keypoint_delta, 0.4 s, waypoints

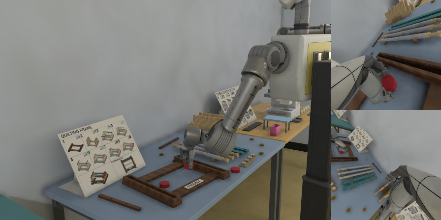R 641 205 2113, 0 100 0, -98 0 20, 104, tips 9 -10 133, 25 112 135, 6 113 135, -11 113 131. L 106 681 1639, 0 100 0, 26 0 -97, 43, tips 14 -20 134, 26 -80 135, 7 -79 135, -11 -44 64. Base. Camera 739, -1 22 98, 100 3 0

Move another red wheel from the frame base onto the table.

R500500500t500500500i500500500m500500500r500500500 L565456546497499514505499486t501483497i498510498m500507498r500499497
